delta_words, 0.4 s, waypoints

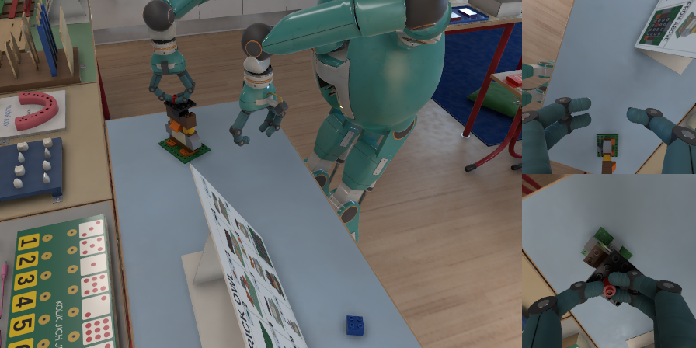R -216 641 1043, 8 100 -2, 100 -8 -3, 6, tips 0 -14 130, 12 8 131, -12 9 131. L 6 602 826, -1 100 0, -74 0 -67, 43, tips 0 31 130, 12 -30 131, -12 -30 131. Base. Camera 804, 2 65 76, 100 -3 0

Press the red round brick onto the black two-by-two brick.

R left 2 down 11 away 6 tipaway 0 close 6t500505498i500495497m500493495 L right 0 open 1t500501499i500500499m500501500 B500500500
